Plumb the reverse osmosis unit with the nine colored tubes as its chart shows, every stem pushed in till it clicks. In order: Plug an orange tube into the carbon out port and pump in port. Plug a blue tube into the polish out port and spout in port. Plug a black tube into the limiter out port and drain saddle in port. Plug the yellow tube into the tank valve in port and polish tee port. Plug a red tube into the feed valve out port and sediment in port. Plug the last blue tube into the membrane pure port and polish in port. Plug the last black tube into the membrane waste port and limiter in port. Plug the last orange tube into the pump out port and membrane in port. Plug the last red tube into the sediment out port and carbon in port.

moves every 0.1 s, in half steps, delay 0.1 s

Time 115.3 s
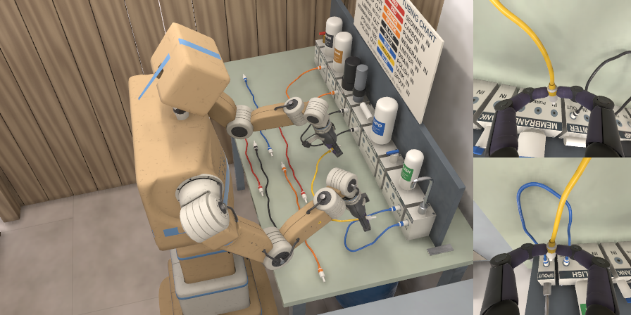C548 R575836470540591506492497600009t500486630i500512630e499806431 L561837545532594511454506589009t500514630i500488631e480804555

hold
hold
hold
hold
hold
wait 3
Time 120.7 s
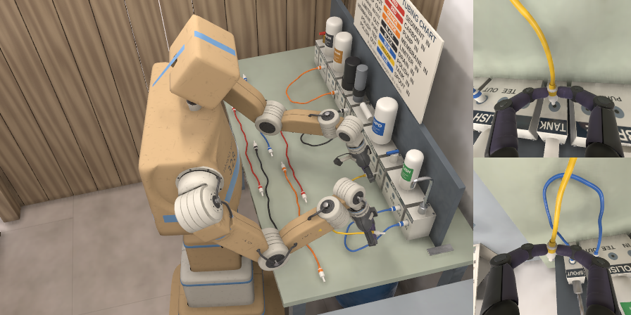C548 R578836456541591499509497600009t500486629i500512631e497806431 L588844520536593493483514598009t500514630i500488630e506798552

L507498505499500506500
L509498505
L508496503
L508496503
L510496503
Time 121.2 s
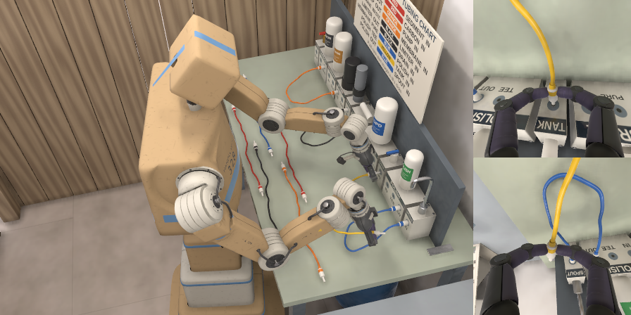C548 R579836456541591499509497600009t500486629i500512631e497806431 L590844521533594492483514598009t500514630i500488630e508795551

hold
Lt500493496i500511494
Lt500491495i500513492
Lt500490494i500515491
L500496502t500488493i500518488
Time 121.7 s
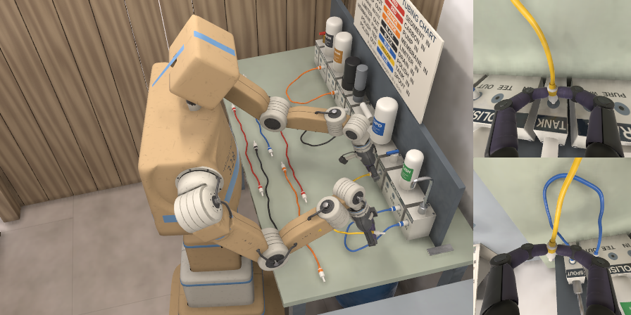C548 R578836456541591499509497600009t500486629i500512631e497806431 L592844521533594493483514598009t500514630i500488630e510793551

L504496501t500487492i500520487
L510496503t500486492i500521486
L515496504
Rt500506498i500488493 L517496504t500487492
L519494505
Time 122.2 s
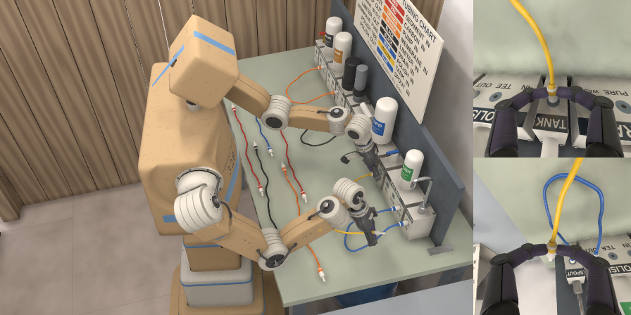C548 R578836456541591499509497600009t500486629i500512631e497806431 L593845521533594493483513598008t500513629i500488629e511792551

L521494505
hold
hold
L504494501
L498494500
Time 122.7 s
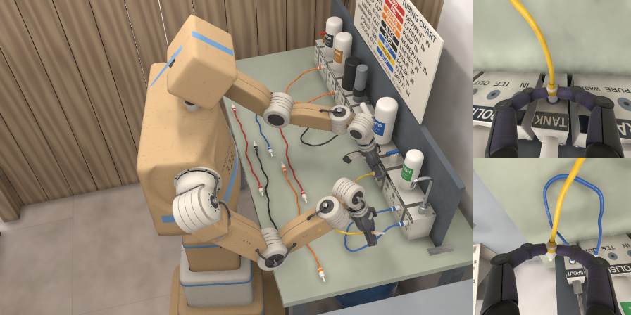C548 R578835456541591499509497600009t500486630i500512630e497806431 L595845522533594493483513598008t500513628i500488629e513789551

hold
L498496500
hold
hold
Lt500490495i500516491
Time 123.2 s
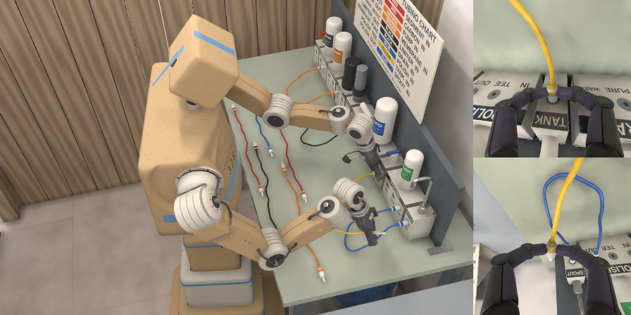C548 R579836456541591499509497600009t500486630i500512630e497806431 L595844522533594493483514598008t500513629i500488629e512790551

Lt500497498i500506497
Lt500501500i500499500
Lt500503500i500497500
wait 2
L494494501
L489480506500498500500
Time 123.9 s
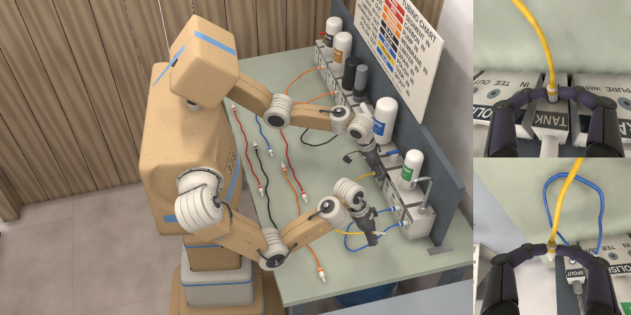C548 R579836456541591499509497600009t500486630i500512630e497806431 L595844522533594493483514598015t500516629i500485630e512790551

L482466517500494498500
L465464539501486496500i500499500
L450468560503480493500t500500501i500498501
L442476573503474492500t500501501
L442482575503472492500
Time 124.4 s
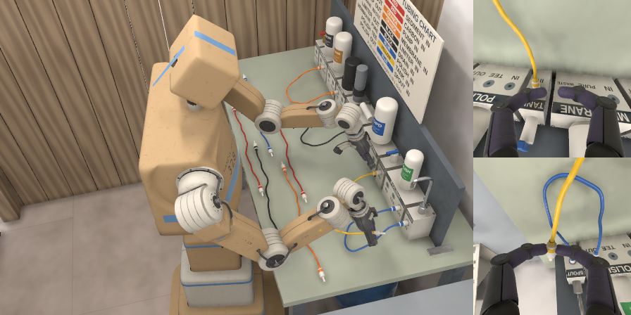C548 R578836456541591499509496600009t500486630i500512630e497806431 L587837531538592497472514595016t500517629i500484630e505799555

L450486562503476493500
L464490544503482495500
L481494525
Rt500507496i500490494
hold
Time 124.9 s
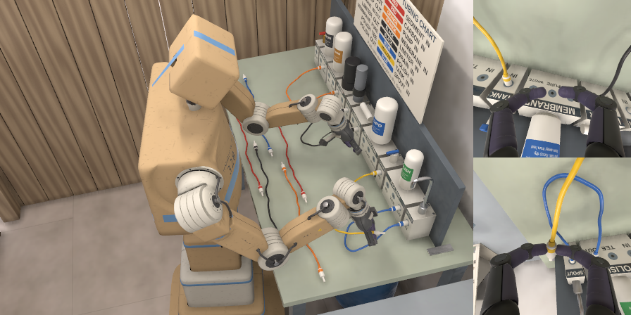C548 R578836456541591499509497600009t500486630i500512630e497806431 L578834544542590505458514590017t500517630i500484630e495808562

hold
L496496499
hold
B500501501
B501505512
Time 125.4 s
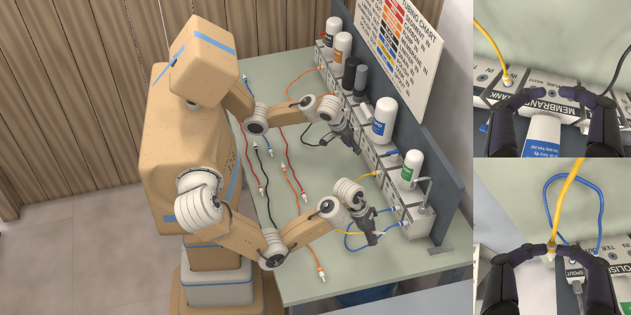C548 R578836456541591499509497600009t500486630i500512630e497806431 L578834544542591506458514590018t500517630i500484630e495808562

B502513530
B502519544
B502522550
B503520546
B502515535
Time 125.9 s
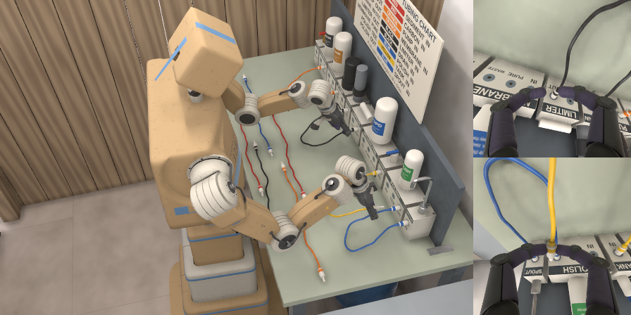C548 R583836483541591505495497600009t500486630i500512630e505806444 L570834570541591511446514583018t500517630i500484630e487808575

B501507516
hold
hold
hold
hold
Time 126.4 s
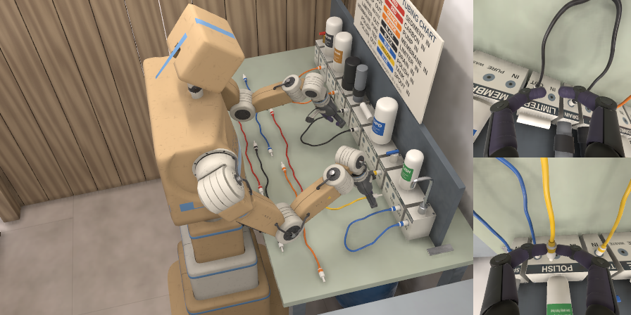C548 R584836491540591507491496600009t500486630i500512630e508806451 L567834577540591513443514581018t500517630i500484630e483808581

hold
hold
hold
hold
hold
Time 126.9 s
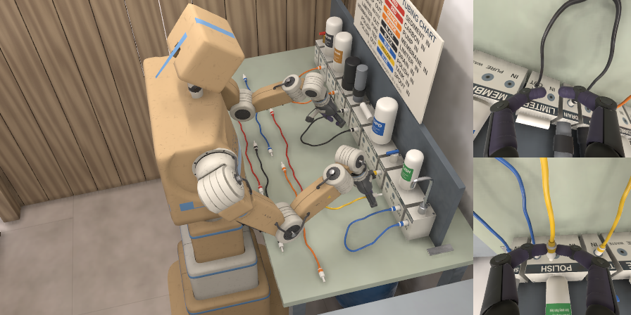C548 R584836491540591507491497600009t500486630i500512630e509806452 L567834577540591513443514581018t500517630i500484630e483808581

hold
hold
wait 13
R511506504498496502500
R523516509495492507500
R532524512495490507500t500508495i500489494
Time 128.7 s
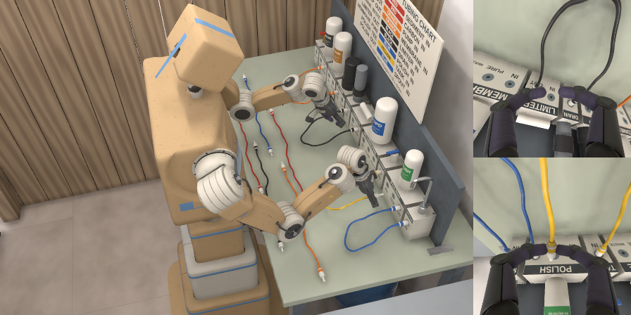C548 R586837492539592507489498599009t500486630i500512630e510805452 L567834577540591513443514581018t500517630i500484630e483808581

R536530513495490507500t500509494i500487492
R523526507497494505500t500511493i500485491
R510516503t500512492i500483489
R502506500t500511493i500484490
Rt500507496i500489494
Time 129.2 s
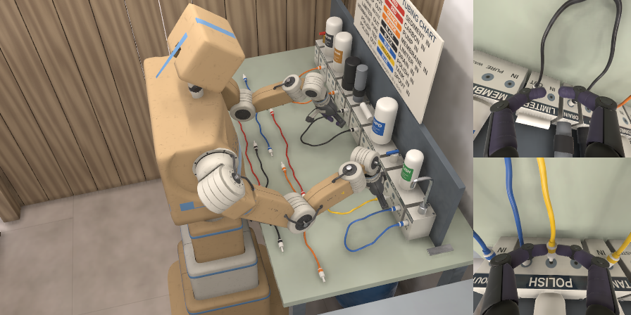C548 R593844494534594505483500599008t500487629i500512630e517799454 L568834577540591513443514581018t500517630i500484630e483808581

Rt500506497i500490495
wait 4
R498496500
hold
hold
hold
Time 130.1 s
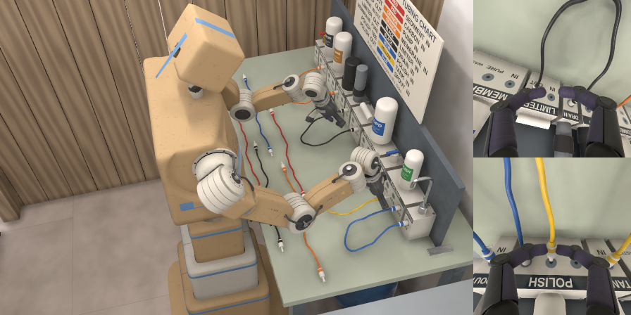C548 R593844494534594506483500599009t500486630i500512630e517799454 L567834577540591513443514581018t500517630i500484630e483808581

R502498502
R508498503
R510498501500498500500
R508498501
R510496501
R510496501
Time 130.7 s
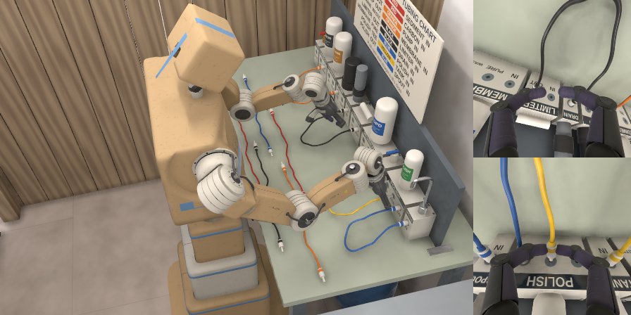C548 R595844495534594506482500598009t500486630i500512630e519797455 L567834577540591513443514581018t500517630i500484630e483808581

hold
Rt500507496i500489494
R500496500t500509494i500486492
Rt500510494i500484491
Rt500511493i500482489
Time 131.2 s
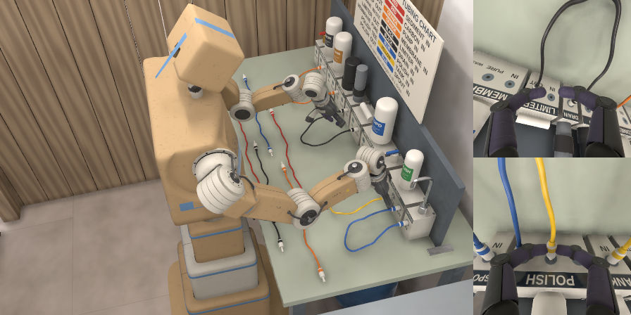C548 R597844495534594506483500598009t500486630i500512630e520795455 L567834577540591513443514581018t500517630i500484630e483808581

Rt500513492i500481487
R502496500t500514491i500479486
R506496501
R512496502
R515496504
R515494504
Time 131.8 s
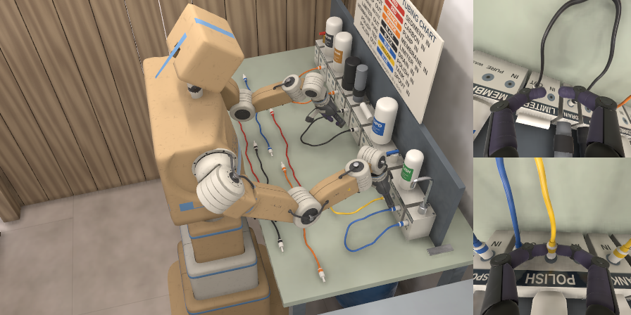C548 R598845495534594506483500598008t500487629i500512630e521794456 L567834577540591513443514581018t500517630i500484630e483808581

R519494503
R521494503
hold
R510494503
R502494502
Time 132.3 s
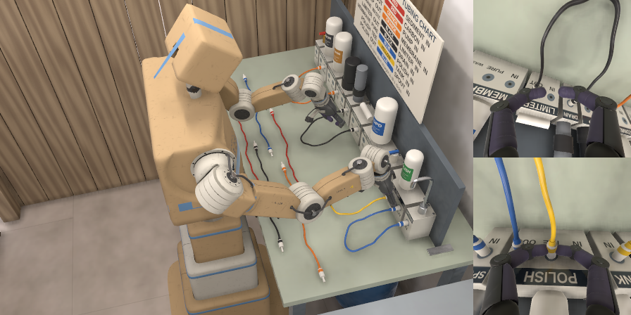C548 R600845496534594505483501598008t500487629i500512630e524791457 L567834577540590513443514581018t500517630i500484630e483808581

R496494501
hold
R498494500
R498494500
hold
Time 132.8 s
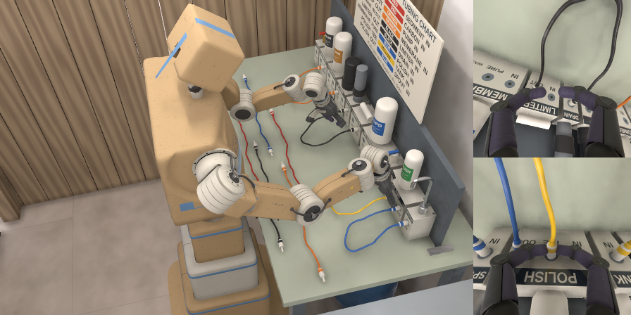C548 R600845496534594506483500598008t500487629i500512630e523792456 L568834577540591513443514581018t500517630i500484630e483808581

Rt500509495i500485491
Rt500502499i500496498
Rt500498500i500501500
Rt500497500i500503500
Rt500497500i500503500
hold
Rt500498500
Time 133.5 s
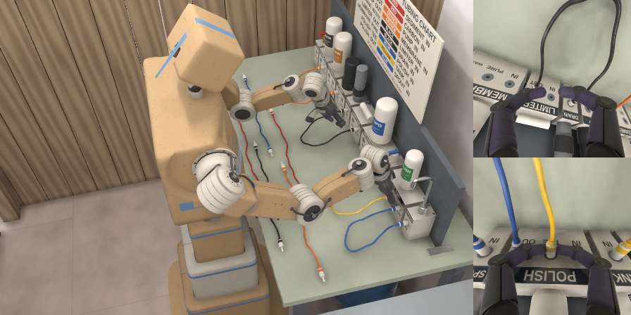C548 R600844496534594506483500598014t500484629i500514630e523792456 L567834577540591513443514581018t500517630i500484630e483808581

hold
R495492497t500498500
R491480495502502500500
R484468490504508497500
R475468479506516497500t500501501i500501500
